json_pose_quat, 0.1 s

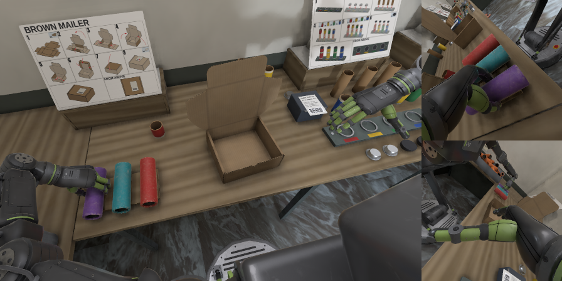R 373 -321 205, -3 19 -98, -9 98 20, 96, tips 106 -16 70, 22 113 121, 4 117 123, -13 115 119, -30 108 100. L 422 524 39, 0 0 -100, -1 100 0, 49, tips 15 -14 124, 24 -78 126, 6 -78 125, -10 -40 63, -21 -39 57. Base. Camera 82 173 686, 58 -10 -81, -21 -98 -3
{"right": {"position": [0.373, -0.321, 0.205], "rotation": [0.010, 0.048, -0.994, -0.098], "gripper": 0.096, "thumb": [0.106, -0.016, 0.070], "index": [0.022, 0.113, 0.121], "middle": [0.004, 0.117, 0.123], "ring": [-0.013, 0.115, 0.119], "little": [-0.030, 0.108, 0.100]}, "left": {"position": [0.422, 0.524, 0.039], "rotation": [0.002, -0.006, 1.000, 0.000], "gripper": 0.049, "thumb": [0.015, -0.014, 0.124], "index": [0.024, -0.078, 0.126], "middle": [0.006, -0.078, 0.125], "ring": [-0.010, -0.040, 0.063], "little": [-0.021, -0.039, 0.057]}, "base": [0.000, 0.000, 0.000]}

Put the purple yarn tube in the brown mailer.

{"right": {"index": [0.022, 0.114, 0.121], "middle": [0.004, 0.116, 0.124], "little": [-0.030, 0.109, 0.099]}, "left": {"position": [0.422, 0.525, 0.059], "gripper": 0.035, "thumb": [0.016, -0.035, 0.121], "index": [0.023, -0.066, 0.124], "middle": [0.006, -0.068, 0.123], "ring": [-0.010, -0.040, 0.061], "little": [-0.020, -0.040, 0.054]}}
